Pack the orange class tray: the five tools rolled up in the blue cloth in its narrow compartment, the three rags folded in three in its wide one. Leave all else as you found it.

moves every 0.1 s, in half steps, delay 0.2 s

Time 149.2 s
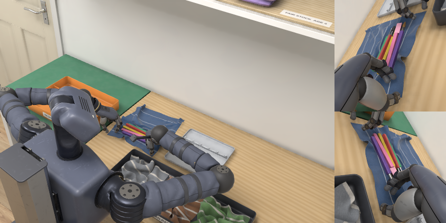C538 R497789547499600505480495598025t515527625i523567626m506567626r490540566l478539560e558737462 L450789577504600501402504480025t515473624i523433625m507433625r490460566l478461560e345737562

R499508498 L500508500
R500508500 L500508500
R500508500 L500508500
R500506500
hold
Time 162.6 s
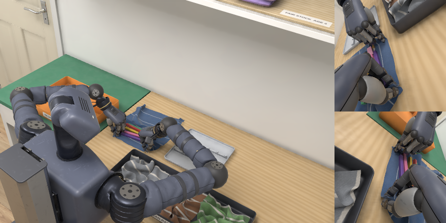C538 R491791551498600503424496565000t515536625i517551626m506543575r490540566l479539560e554740469 L456791574503600499410503544000t515464625i517450625m506456573r490460565l479461559e358741569

Rt504533485i507469483r500500497l501500497 Lm500500497l501500498
Rt504537483i507467480m500500497 Lm500500497r500500497l500500498
Rt504536483m500500497r500500497l501501497 Lm500500497r500500497l500500498
Rm500500497r500500497 Lm500500497l500500498
R501502502m500500497l500500498 Lm500500497r500499497l500499498
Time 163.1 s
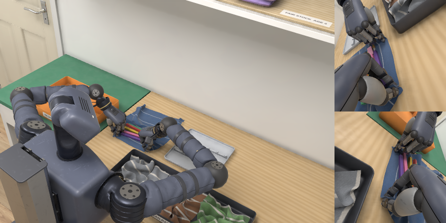C538 R491791551498600503424496565000t515537625i517550625m506543572r490540563l479539557e554740469 L456791574503600499410504544000t515464625i517451625m506456568r490460561l479461555e358741569

R501496502497498499500m500500497r500500497l500500498 L501498502499502503500m500500497l500499498
R502490503499496498500m500500497l500500498 L502490503499506503500m500499498
R503484505499494498500m500500497r500501497l500501498 L503484505501506502500m500499498r500499499l500499499
R502482503498494497500m500500497l500501498 L503482505502506503500l500499499
R502484503498494497500 L505482504502506503500r499499499
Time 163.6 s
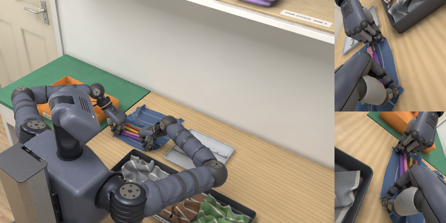C538 R491790552498600502423497564000t515537625i517551625m506543567r491540559l479540554e553739470 L456790574502600499411503546000t515464625i517451625m506456564r490459557l479460552e359741570

R502486503499494498500m500501498r499501498 L503484505501506502500r499499499
R503486505l500501499 L505486507501504502500
R506486508499498498500r499501499 L506488508r500499499
R507488510m500501499r500502499 L507488510
R507488510 L507488510
